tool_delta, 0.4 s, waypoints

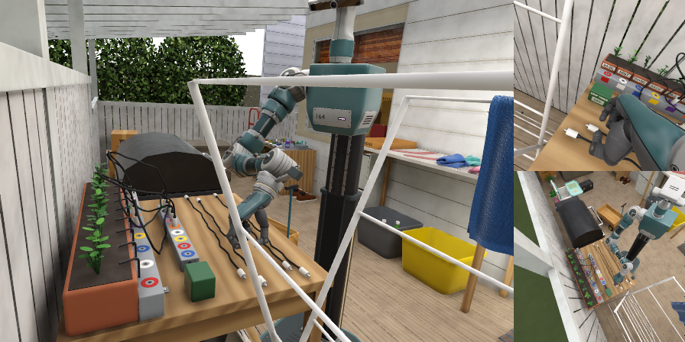R 6 358 662, 13 95 -30, -89 -2 -45, 10, tips 17 30 107, 18 65 108, 6 44 74, -10 40 66, -21 39 60. Base. Camera 421, 2 25 97, 100 -6 0

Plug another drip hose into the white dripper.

R512478535502505505499t501499499i500500500m500499500r500500501l500500500
